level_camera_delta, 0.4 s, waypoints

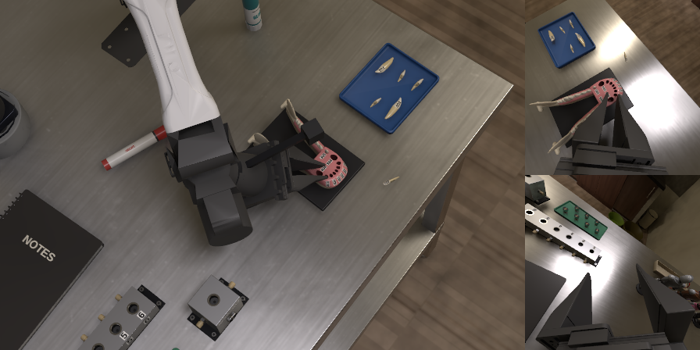R -471 1036 169, 73 51 -47, -12 -58 -81, 75. L -9 1115 477, 61 76 22, 14 17 -97, 15. Camera 1166, -7 92 39, 100 8 0

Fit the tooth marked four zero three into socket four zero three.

R500500500 L518459499471465488499
